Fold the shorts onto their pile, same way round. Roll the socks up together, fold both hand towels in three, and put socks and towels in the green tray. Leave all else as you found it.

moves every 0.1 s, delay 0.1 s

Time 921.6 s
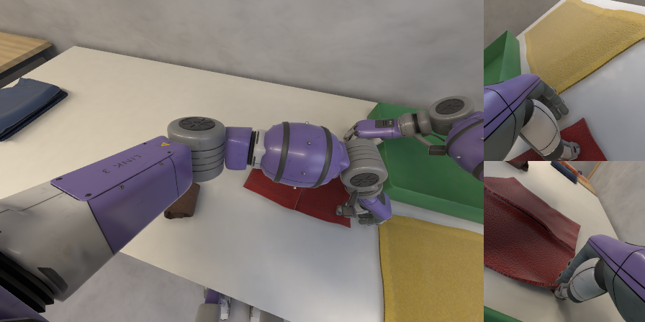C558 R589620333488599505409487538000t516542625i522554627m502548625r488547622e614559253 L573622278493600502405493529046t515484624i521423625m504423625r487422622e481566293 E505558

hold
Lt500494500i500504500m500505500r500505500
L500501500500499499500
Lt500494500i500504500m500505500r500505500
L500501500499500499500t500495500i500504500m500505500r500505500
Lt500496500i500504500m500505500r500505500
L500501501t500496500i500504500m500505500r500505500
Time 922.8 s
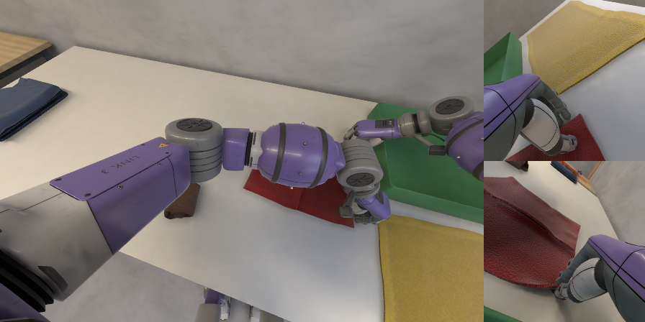C558 R589621333488599505409487538000t516542625i522554627m502548625r488547622e614559253 L573622279496600501404496529021t515472625i521434625m504437626r487437622e480567293 E505558

Lt500493499i500504500m500506499r500506500
Lt500493499i500505500m500506499r500506500
Lt500493499i500507499m500506499r500506500
Lt500494500m500505500r500506500
Lt500494500i500505500m500505500r500506500
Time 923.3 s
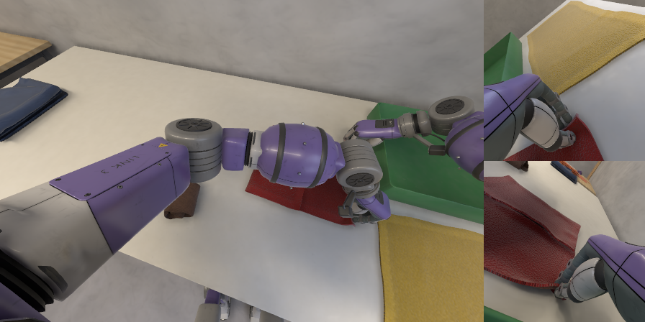C558 R589621333488599505409487538000t516542625i522554627m502548625r488547622e614559253 L573622279496600501404496529009t515466625i521440625m504444625r487445622e480567293 E505558

Lt500494500i500504501m500505500r501506500
Lt501499499i500504500m500507499r501505500
Li500507499m500507499
R500498500500500501500 L498500500499500499500i500507499m500503499
R497490501 L495492501499500498500i500506499
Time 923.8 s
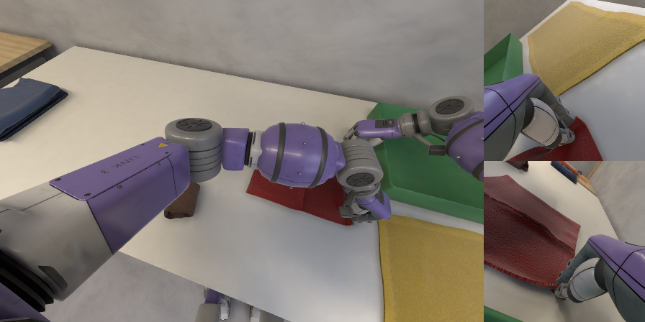C558 R589620333488599505409487538000t516542625i522554627m502548625r488547622e614559253 L574622278496600501404496529003t514467625i521447626m504449626r488452622e479567293 E505558

R494480502501499502500 L492481503499500496500t501493498m501503498
R491470503502499503500 L489471504498499494500t502477492i498511495m501509496
R489464503502499504500 L485464505498499493500t505463483i497519490m501513493
R486460504502499505500 L482460506498499493500t506456477i497523487m501515492
R484460504502500505500 L480460506497500492500e471489512
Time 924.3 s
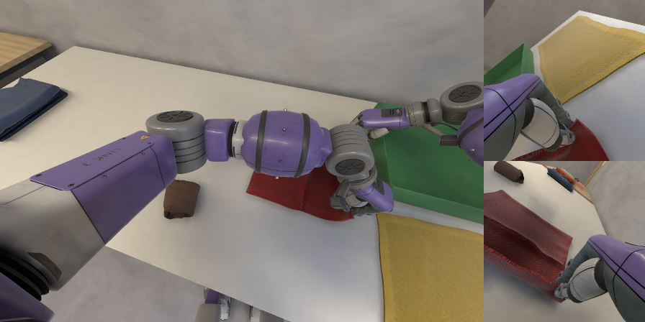C558 R585607334483598507409481537000t516542625i522554627m502548625r488547622e616555252 L568609280506600499404506528001t514465625i521450625m504449626r488453622e468565298 E505558

R482460505502500505500e503489503 L479460507497500492500m501516491
R480461506501499505500e501489505 L477461507497500492500m501517491
R479463507502499505500e500491506 L476463507497500493500t506458477i497524487
R477465508502500505500 L474465509497500493500m501518490
R475466508502500505500 L473467509498500492500i497525487
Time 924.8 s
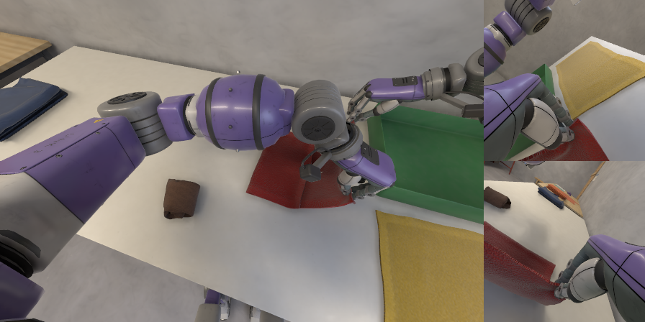C558 R576588336475596510410473535000t516542625i522554627m502548625r488547622e617550253 L558589283519598495406520527000t515464624i521449625m504448627r488453622e454560302 E505558

R471466509502500506500 L470467510498500492500
R469467510502500506500 L468467511497500492500
R469468510502500505500 L468469511497500493500
R469469510502500505500 L467470511497500493500
R469468510503500506500e492494515 L467469511498500493500
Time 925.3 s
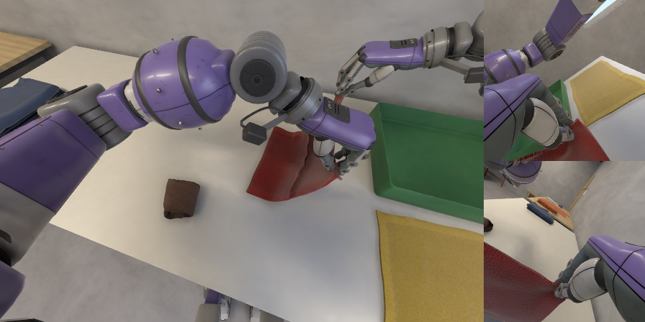C558 R558568342465593514414463534000t516542625i522554627m502548625r488547622e613548261 L541570289535593491410536525000t515464624i521449626m505448627r488453622e431557300 E505558

R469467510503500506500e491493516 L468468511498500493500
R470468510502500506500e490493517 L469468510498501493500
R471468510502500506500 L470467510497501494500
R472466509502500506500 L471466510497500494500
R473465508503500506500 L472466510498500494500
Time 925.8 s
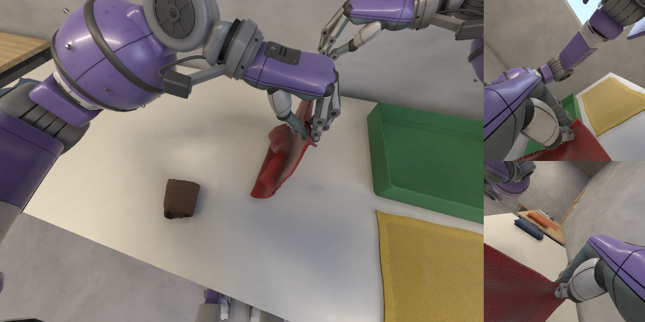C558 R543552347457588517418453533000t516542625i522554627m502548625r488547622e609545269 L526554294545588487415547524000t515463624i521449626m505448627r488453622e419555296 E505558

R474465508503501506500 L472467509498500494500
R474465509502501505500 L473466509498500494500e484490493
R474465509502500505500 L473465510498500495500
R475465508502500506500 L474464509498500495500
R476465508503500506500e486485515 L474465509498500495500
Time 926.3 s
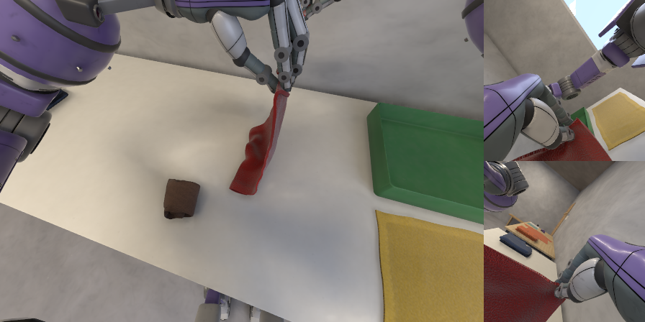C558 R529534351448583521423444531000t516542625i522554627m502548625r488547622e601540278 L511536299555582485421557522000t515463624i521449626m505448627r488453622e410551292 E505558

R477467508503500505500 L476467508499500495500
R480471506502500505500 L479471507499500496500
R484476505502500504500 L484476506499500497500
R490484504 L490485504499500498500
R495491502 L495492502
